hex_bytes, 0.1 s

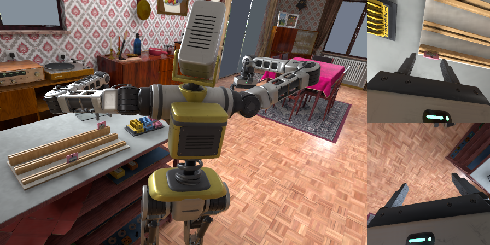R 352 414 1164, 0 100 0, -98 0 -19, 110. L -368 561 1116, 0 100 1, -68 0 -73, 62. Base. Camera 684, 5 44 89, 99 -10 0

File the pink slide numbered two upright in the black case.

80080080080080080000080581283E8008008006EE800800800
